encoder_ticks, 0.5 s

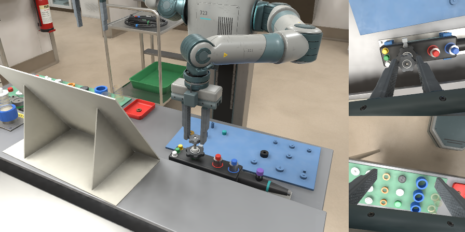R joints 23 114 -3 123 -60 95 -151, 344 -496 1131, 0 0 -100, 0 100 0, 128. L joints 95 24 -88 68 93 -95 43, 739 169 986, 0 0 -100, 3 100 0, 40. Torso joints 661. Base. Camera 1447 462 1520, -76 -39 -52, -45 89 -1
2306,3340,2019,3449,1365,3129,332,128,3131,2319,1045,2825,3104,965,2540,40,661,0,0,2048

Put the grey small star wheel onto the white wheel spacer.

2306,3340,2018,3449,1365,3129,332,128,3105,2321,1042,2832,3087,986,2543,54,661,0,0,2048
